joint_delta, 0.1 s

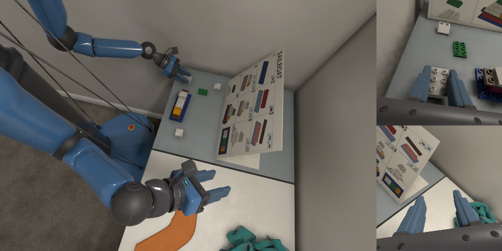R joints 40 -6 129 42 -78 106, 491 -373 1028, 86 13 -50, 39 -78 48, 50. L joints 4 -19 97 43 -31 127, 478 165 784, 79 -30 -54, -36 -93 0, 32. Torso joints 695. Base. Camera 387 -413 1512, 9 40 -91, 99 -11 5

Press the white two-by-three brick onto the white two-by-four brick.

L500500500500500500468 B500500500
